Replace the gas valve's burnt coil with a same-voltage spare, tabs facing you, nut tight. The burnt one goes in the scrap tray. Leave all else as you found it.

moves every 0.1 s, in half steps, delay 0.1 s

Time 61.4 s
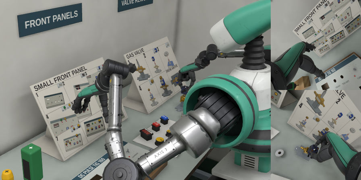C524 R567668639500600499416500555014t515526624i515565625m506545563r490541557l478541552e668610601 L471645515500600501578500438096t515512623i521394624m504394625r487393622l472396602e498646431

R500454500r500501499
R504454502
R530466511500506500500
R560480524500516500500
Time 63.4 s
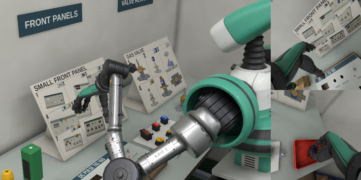C524 R633685666499600500464500593014t515526624i515565625m506545563r490542556l478542551e690615576 L471645515500600501578500438096t515512623i521394624m504394625r487393622l472396602e498646431

R501510497e500502500
R501504497
hold
hold
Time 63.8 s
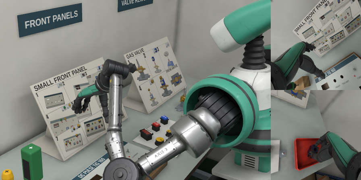C524 R633688666499600500464500593014t515526624i515565625m506545563r490542556l478542551e690615577 L471645515500600501578500438096t515512623i521394624m504394625r487393622l472396602e498646431

Rt501517495i503484495r500501500
Rt500506499i501495499
Rt500499500i500501500r500499500
R500498500t500499500r500499500
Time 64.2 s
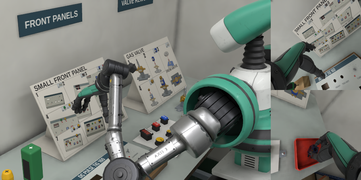C524 R633688666499600500464500593016t515525624i515566626m506545563r490542556l478542551e690615577 L471645515500600501578500438096t515512623i521394624m504394625r487393622l472396602e498646431

R500494500t500498500i499501500
R500486500t500498500i500502500
R500480500t500495500i500507500m500500502r500500501l500499501
R500476500t500490500i500512500m500500504r500498503l500498504
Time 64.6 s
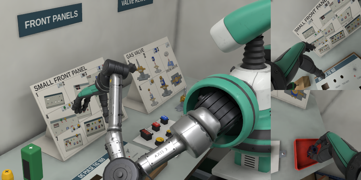C524 R633685666499600500464500593020t515522624i515569626m506545563r490542556l478542551e690615577 L471645515500600501578500438096t515512623i521394624m504394625r487393622l472396602e498646431

R500472500t500490500i500512500m500500506r500499506l500499503
R497470495499506498500m500500506l501499505
R485472474499530498500m500500506r500500503l501499504e506502488
R470474453500560500500m500499505r500500502l501499504e504504492
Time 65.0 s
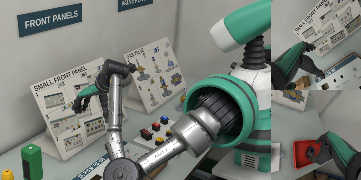C524 R633680665500600499468500595035t514512624i515581626m506545570r490540562l479540556e691614576 L471645515500600501578500438096t515512623i521394624m504394625r487393622l472396602e498646431

R457474435500584500500r500500502l500500502e494508512
R450474425502596499500r500500502l500500502e481506535
R447484417502602499500r500500502
R445494414501604497500r500500502
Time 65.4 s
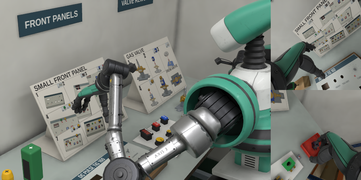C524 R623676648499600500536501593036t514512624i515581626m506544574r490540565l479539559e688616581 L471645515500600501578500438096t515512623i521394624m504394625r487393622l472396602e498646431

R444496412501606497500
R447498413499604498500
R456496426499588498500
R465496442498570497500
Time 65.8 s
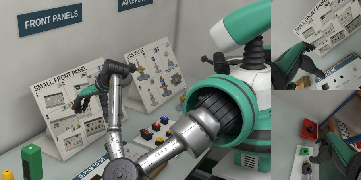C524 R614675633499600501585501553036t514512624i515581626m506544574r490540566l479539560e675613595 L471645515500600501578500438096t515512623i521394624m504394625r487393622l472396602e498646431

R469498448498560497500
R468500447497564499500e442478536 Le500498500
R459502434498580501500
R454504427500594500500
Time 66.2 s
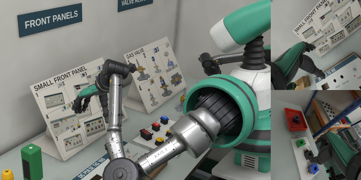C524 R606675620499600501600501502036t514512624i515581626m506544574r490540566l479539560e660608606 L471645515500600501578500438096t515512623i521394624m504394625r487393622l472396602e498646431

R458520429499590498500
R467528445497574499500
R478526462498554501500
R486518476498536501500
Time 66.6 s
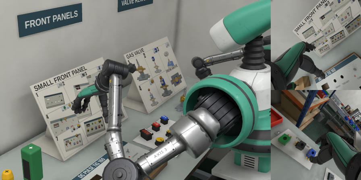C524 R599679608501600501587499451036t514512624i515581626m506544574r490540566l479539560e652607610 L471645515500600501578500438096t515512623i521394624m504394625r487393622l472396602e498646431

hold
R498504497498506501500
hold
R500500500
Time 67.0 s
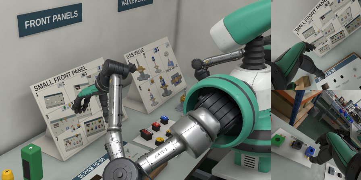C524 R598681607501600500583499444036t514512624i515581626m506544574r490540566l479539560e651607610 L471645515500600501578500438096t515512623i521394624m504394625r487393622l472396602e498646431

R500502500t501504500i500496500
R498516501498496501500t501510500i500491500
R498528504498494501500t500512500i500488500
R498532504t500511500i500487500e486500505
R498528501t500510500i500494500e486494505
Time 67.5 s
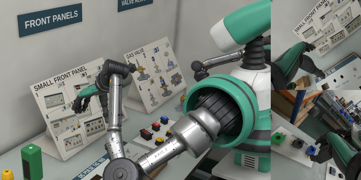C524 R597684607500600499584499446021t515521624i515571626m506544574r490540566l479539560e650608611 L471645515500600501578500438096t515512623i521394624m504394625r487393622l472396602e498646431

R500516500t500503500i500496500e494500502
Ri500495499e500504500
Rt501507498i502487497m500500499r500500498l500500498
Rt501516495i503480493m500500497r500500497
